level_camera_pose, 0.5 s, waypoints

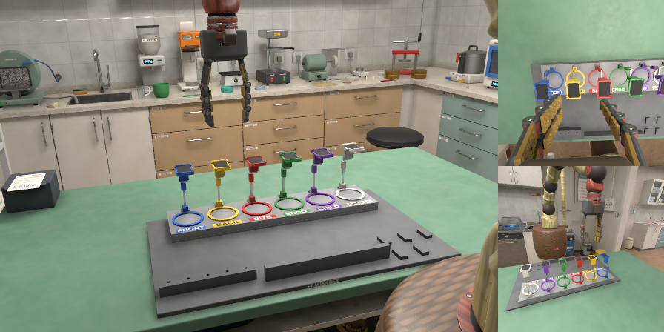R -55 208 924, 0 100 -3, 96 0 27, 67. Base. Camera 483, -1 34 94, 100 3 0
R486552481500600497596500527067 B500500500

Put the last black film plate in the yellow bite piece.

R489546482500600500596500527109 B500501500
